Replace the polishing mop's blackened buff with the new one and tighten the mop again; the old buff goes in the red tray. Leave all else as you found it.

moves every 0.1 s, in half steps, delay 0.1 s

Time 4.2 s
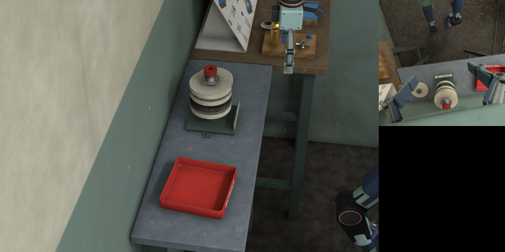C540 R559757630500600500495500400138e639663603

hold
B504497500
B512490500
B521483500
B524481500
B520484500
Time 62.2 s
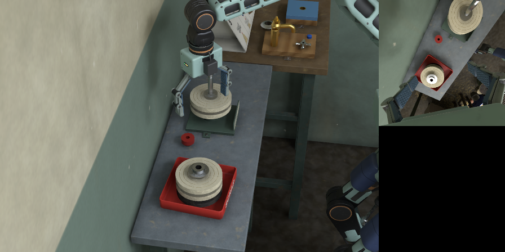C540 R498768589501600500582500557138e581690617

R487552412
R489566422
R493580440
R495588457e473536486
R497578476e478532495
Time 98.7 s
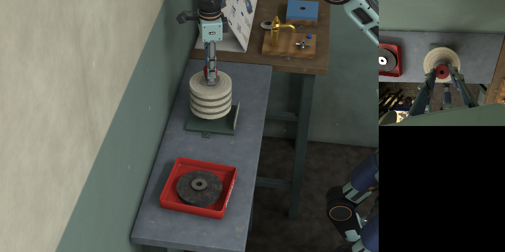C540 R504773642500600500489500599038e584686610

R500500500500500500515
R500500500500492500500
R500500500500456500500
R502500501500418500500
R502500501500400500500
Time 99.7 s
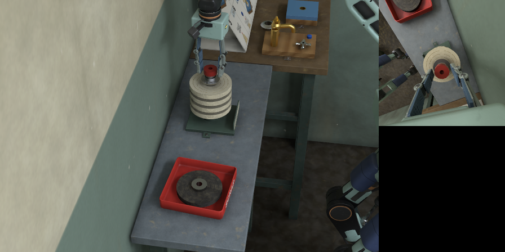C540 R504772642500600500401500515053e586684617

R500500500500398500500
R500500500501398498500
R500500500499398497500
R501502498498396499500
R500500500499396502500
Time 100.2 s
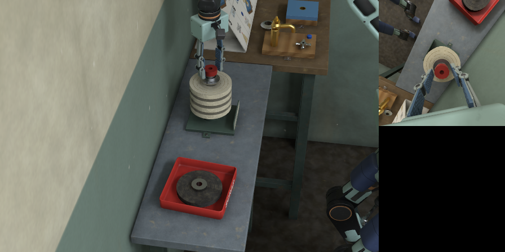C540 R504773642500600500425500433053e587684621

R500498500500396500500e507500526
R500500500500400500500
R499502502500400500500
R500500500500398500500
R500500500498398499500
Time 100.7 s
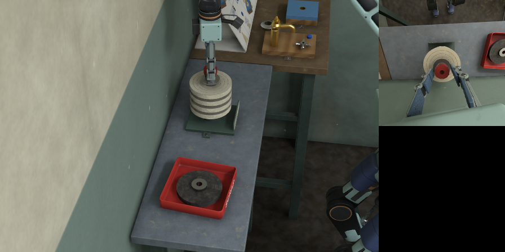C540 R504773642500600500514500401053e589684627

R500500500498396499500
R500500500500396500500
R500500500500398500500
R500500500500396500500
R500500500500396500500
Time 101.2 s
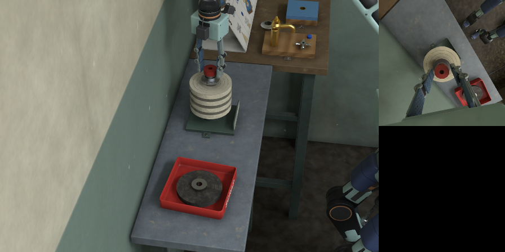C540 R504772642500600500590500457053e590686633

R501500498500406500500
R500500500500442500500
R500500500500480500500
hold
R500500500500500500473
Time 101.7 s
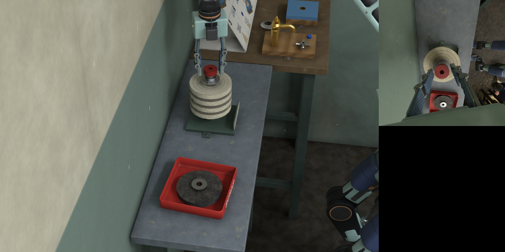C540 R504772642500600500599500512053e590687636

hold
hold
hold
hold
hold
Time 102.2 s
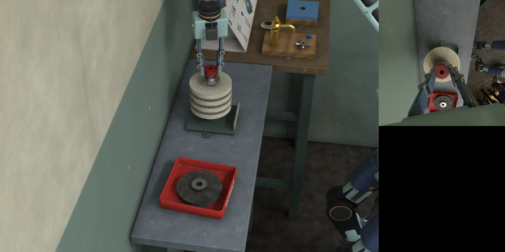C540 R504772642500600500599500512038e590687636

R500500500500508500500
R500502500500544500500
R500502500500582500500
R500502500500598500500
R500502500500600500500
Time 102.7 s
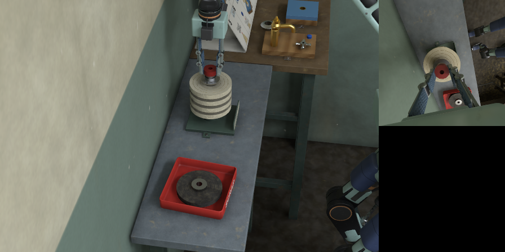C540 R504772642500600500592500461038e590686633

R500502500500600500500
R500502500500600500500e498496486
R500502500500598500500
R500502500500602500500
R500502500502602501500
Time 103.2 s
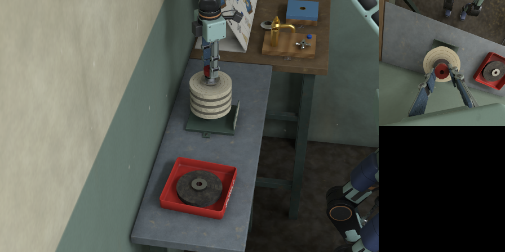C540 R504772642500600500521500402038e589685628

R500502500500602500500
R500502500500602500500
R500502500503600499500
R500502500501602498500
R500502500501602498500
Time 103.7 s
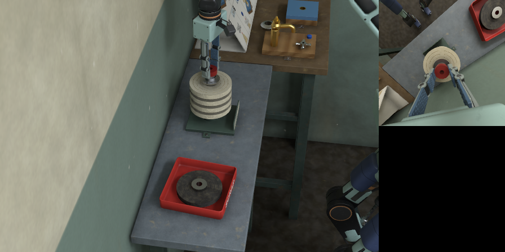C540 R504773642500600500432499427038e588684623

R500502500501602498500
R500502500501598498500
R500502500501586498500
R500502500501570498500
R500502500501566498500
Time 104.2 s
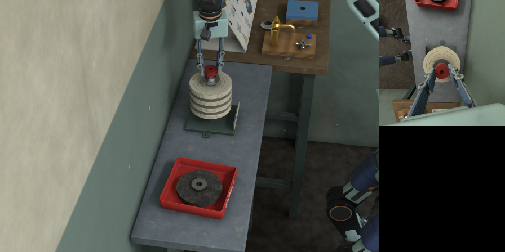C540 R504773642499600500400499502038e587684617

R500502500501560498500
R500502500501538498500
hold
hold
R500502500500510500527
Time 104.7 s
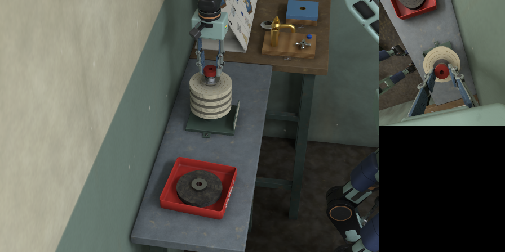C540 R504773642500600500404500527039e586684616

hold
hold
hold
hold
hold
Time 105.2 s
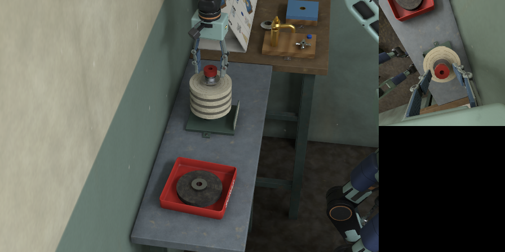C540 R504773642500600500405500531066e586684616

R500496500
R500478500
R500458500500500500534
R505440498
R513436498
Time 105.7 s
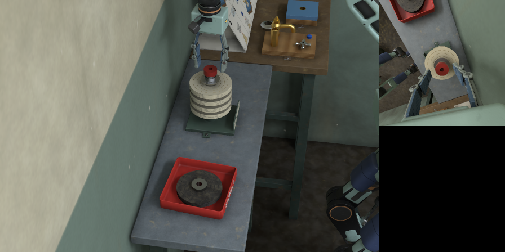C540 R505764642500600500405500532077e588683615

R529444492
R544456489
R549472487
R542486488
R526496493
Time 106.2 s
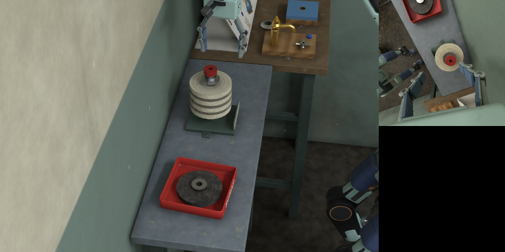C540 R515754639500600500405500531100e599675613

hold
hold
hold
hold
hold
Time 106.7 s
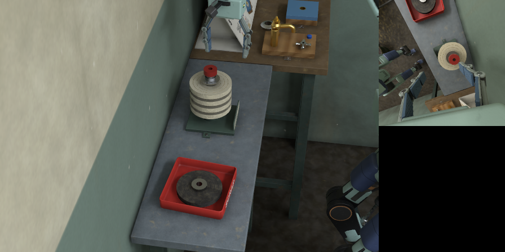C540 R516754639500600500405500531100e599674613

hold
hold
hold
hold
hold
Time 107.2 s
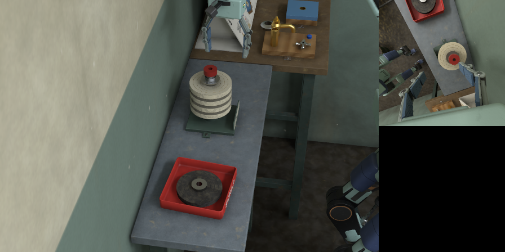C540 R516754639500600500405500531100e599674613

hold
hold
hold
hold
hold
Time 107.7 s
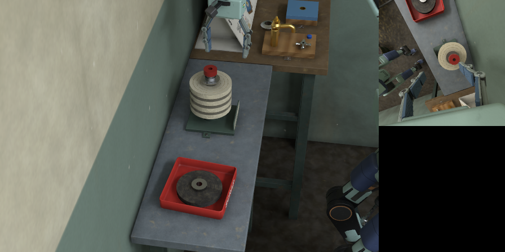C540 R516754639500600500405500531100e599674613

done
